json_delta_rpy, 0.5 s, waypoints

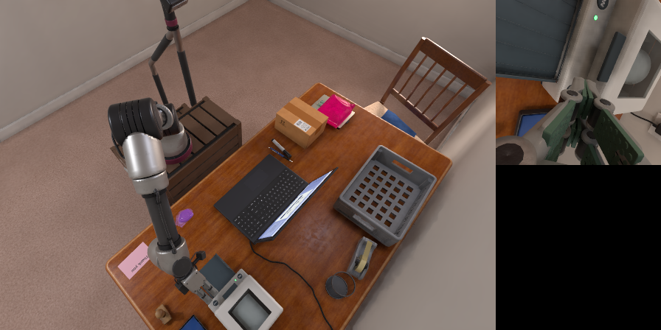R 841 -375 124, 60 4 -80, 80 4 60, 0. Camera 998 -352 1118, -36 37 -86, 72 69 0

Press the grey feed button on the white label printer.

{"arm": {"position": {"x": 21.0, "y": -20.3, "z": -26.4}, "rotation": {"roll": -0.3, "pitch": -0.3, "yaw": -3.4}}}
